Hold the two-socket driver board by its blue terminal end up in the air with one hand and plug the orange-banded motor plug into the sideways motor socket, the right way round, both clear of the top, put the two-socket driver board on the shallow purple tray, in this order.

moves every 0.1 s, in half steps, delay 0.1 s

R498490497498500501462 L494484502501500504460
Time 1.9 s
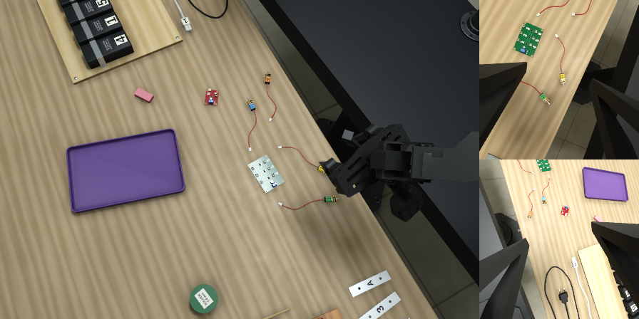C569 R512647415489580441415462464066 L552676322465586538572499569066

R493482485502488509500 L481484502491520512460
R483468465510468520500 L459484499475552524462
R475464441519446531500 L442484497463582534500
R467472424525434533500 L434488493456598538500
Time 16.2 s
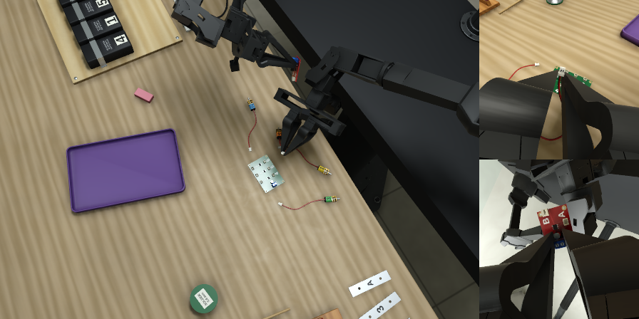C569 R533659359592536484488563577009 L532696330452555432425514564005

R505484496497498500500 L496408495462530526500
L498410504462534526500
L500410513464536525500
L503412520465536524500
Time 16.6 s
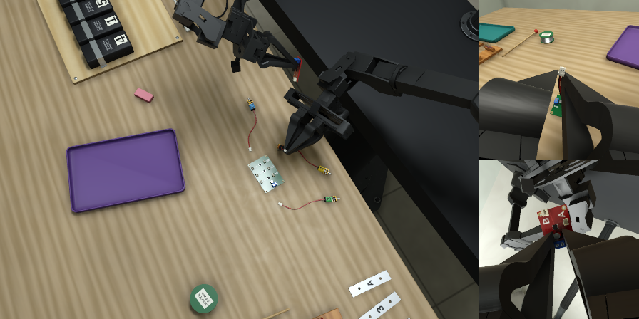C569 R534659359592536485488563577009 L532688328436532430433523571005

L505414526467538523500
L506418531467538523500
L510422536469540521500
L514426542469542521500
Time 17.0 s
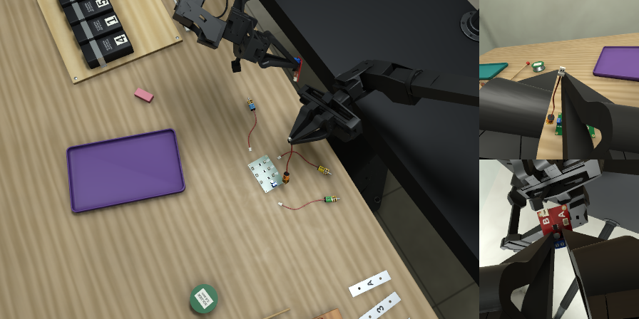C569 R534659359592536485488563577009 L533680330421512439446534577005

L519428548470542520500
L523432553472544519500
L527436555473544518500
L532444556475544517500
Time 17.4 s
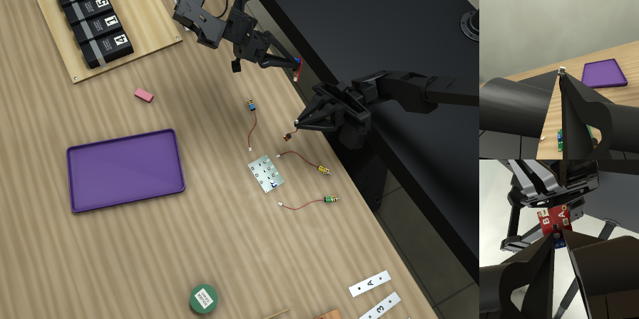C569 R534659359592536485488563577009 L535674336409495458460545580005

L537450555475544514500
L538456554480542513500
L536460548483536511500
L529462538487528510500
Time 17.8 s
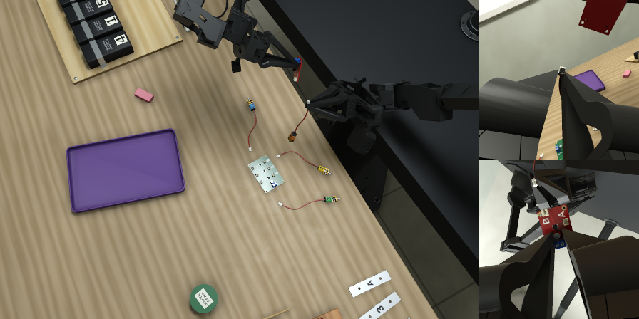C569 R534659359592536485488563577009 L541671344403486482477557579005

L523464527492522509500
L517464519
L513466513500510507500
hold
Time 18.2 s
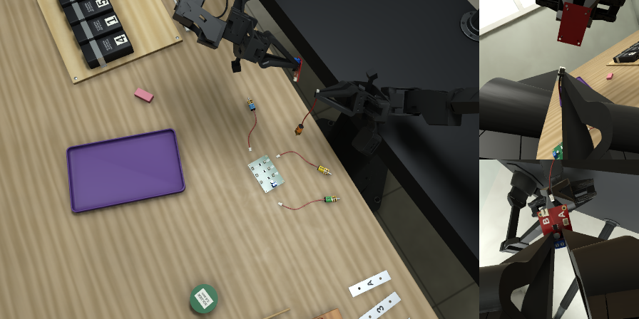C569 R534659359592536485488563577009 L544671349402483495485562577005

hold
hold
hold
hold
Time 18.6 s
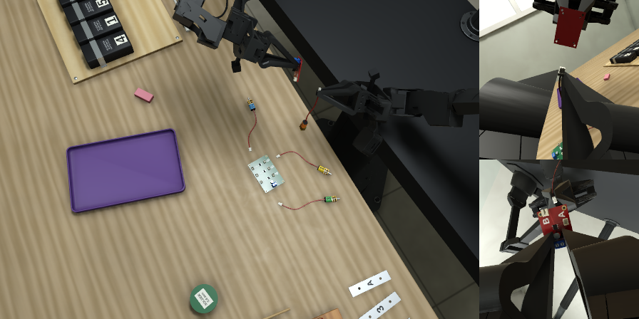C569 R534659359592536485488563577009 L545671350402483498487563576005

hold
hold
hold
hold
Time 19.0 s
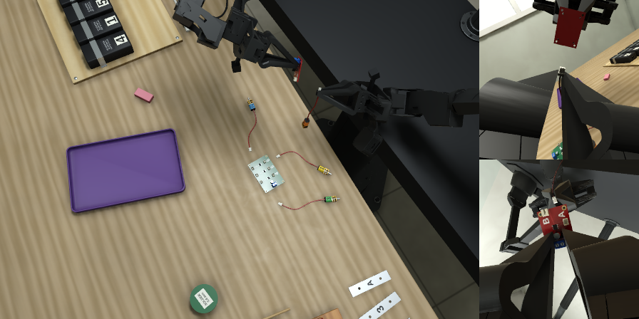C569 R534659359592536485488563577009 L545671350402483498487563576005

hold
hold
hold
hold
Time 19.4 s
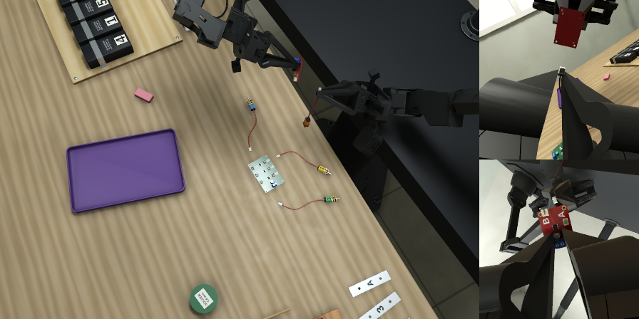C569 R534659359592536485488563577009 L545671350402483498487563576005

L502466503
L494462502506502505500
L481458502511502504500
L459454496514504502500
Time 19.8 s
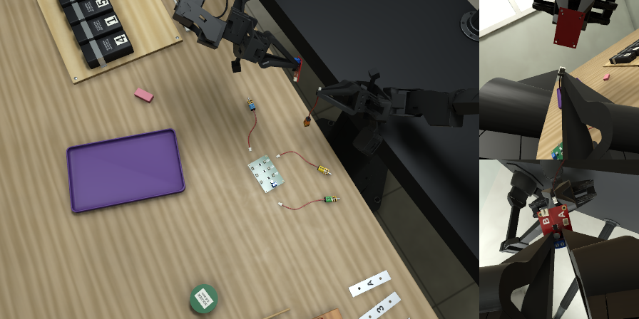C569 R534659359592536485488563577009 L545671350402483498488563576005

L437450490517504499500
L430458488512504499500
L434468493507504500500
L448472497504502502500
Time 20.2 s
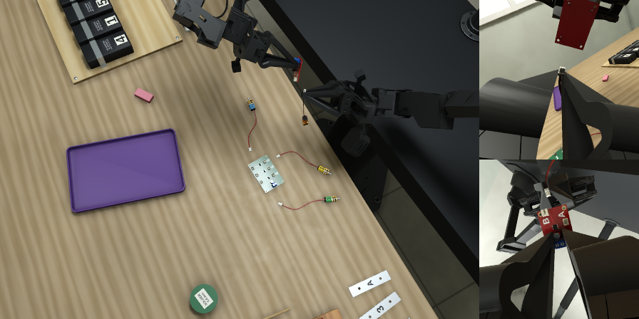C569 R534659359592536485488563577009 L537670348401487499491560579005

L461474502
L475480504
hold
hold
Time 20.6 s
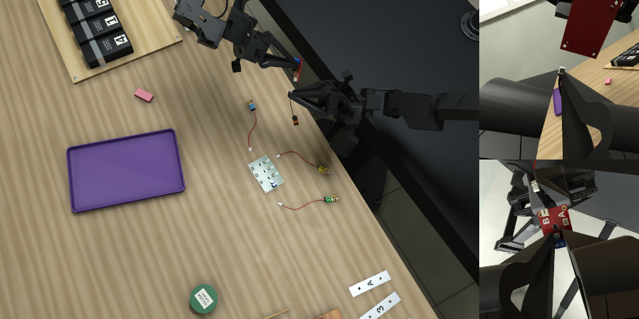C569 R534659359592536485488563577009 L531668348401487500492560580005

hold
hold
hold
hold
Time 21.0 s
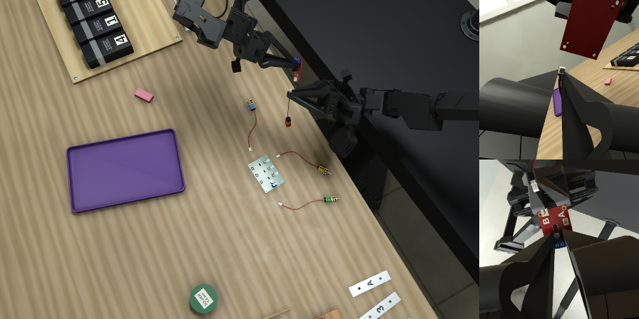C569 R534659359592536485488563577009 L531668348401487500492559580005

hold
hold
hold
hold
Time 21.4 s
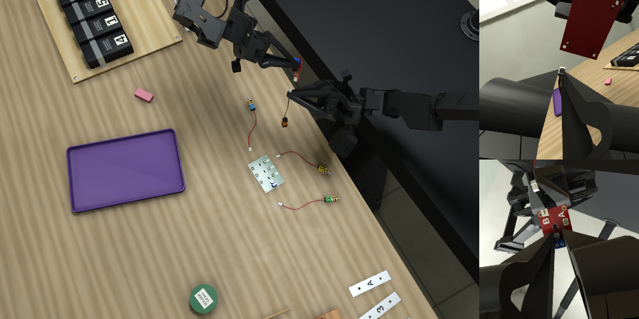C569 R534659359592536485488563577009 L531668348401487500492559580005

hold
hold
hold
R499486496494500502500 L496478505501502504500
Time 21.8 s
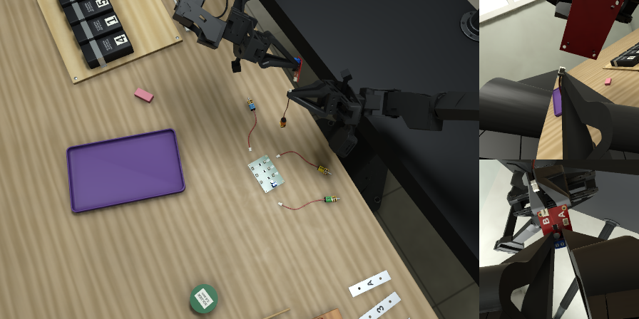C569 R534659359592536485488563577009 L531668348401487500492559580005

R498488494492502506500 L498472507498502504500
R495490494489502508500 L499472508496502505500
R496490491490502510500
R498488494490502507500 L499470506499502506500
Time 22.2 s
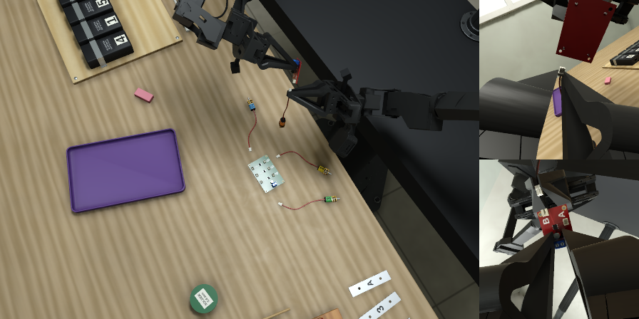C569 R533660358591538484487564575009 L531668348401487501493561579005

hold
R499482496
hold
hold
R500488497498502501500 L500470503505502506500
